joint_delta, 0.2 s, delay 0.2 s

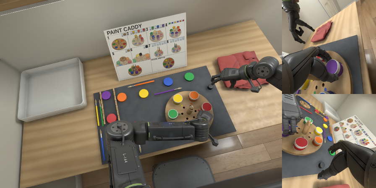R joints 25 56 -38 101 78 -57 -33, 479 -240 132, 0 1 -100, 54 84 0, 72, tips 12 -3 105, 20 82 106, 5 82 105, -9 34 55, -18 33 50. L joints 54 15 -103 108 18 -61 61, 336 -108 70, 0 0 -100, -64 77 0, 46, tips 13 -8 105, 20 -67 105, 5 -67 106, -8 -34 48, -19 -34 43. Torso joints 790. Base. Camera 195 154 894, 40 0 -91, -22 -97 -9

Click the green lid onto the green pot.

R618302441281390501523501t500501500m500500500l500500500 L569578532623577464473515t500506500i500491500m500491500r500501505l501501504 B500500500
